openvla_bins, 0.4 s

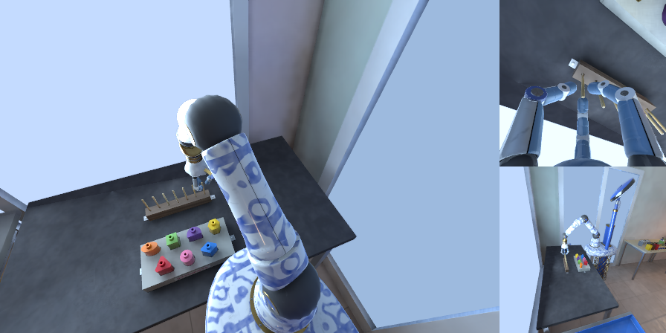R -192 67 846, 0 66 75, -93 27 -25, 20, tips 0 -19 145, 15 9 145, -15 9 145. Base. Camera 802, 0 -66 -75

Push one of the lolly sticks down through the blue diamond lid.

128 131 131 128 128 128 28 128 131 128 126 126 127 131 126 127 128 128 128
